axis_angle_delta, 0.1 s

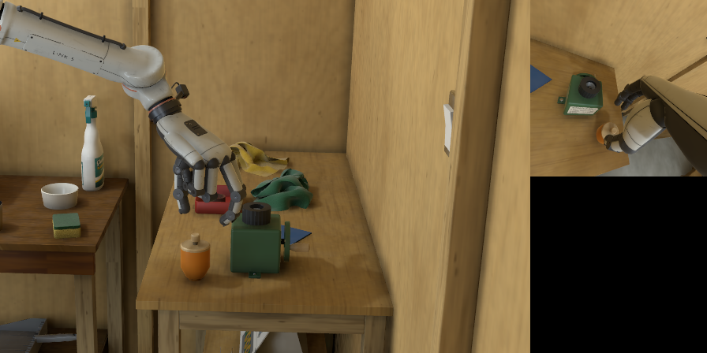R 606 -19 140, 0 0 -100, 76 -64 0, 78, tips 21 17 176, 34 116 178, 9 116 178, -14 57 94, -30 55 85. Camera 398 -1622 726, 19 93 -30, 98 -19 3

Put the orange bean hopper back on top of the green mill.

position: -2.1 -0.9 -1.0; rotation: 0.00 -0.01 1.00 6.2; gripper: 7.8; thumb: 0.0 0.0 0.0; index: 0.0 0.0 0.0; middle: 0.0 0.0 0.0; ring: 0.0 -0.1 0.0; little: 0.0 0.0 -0.1
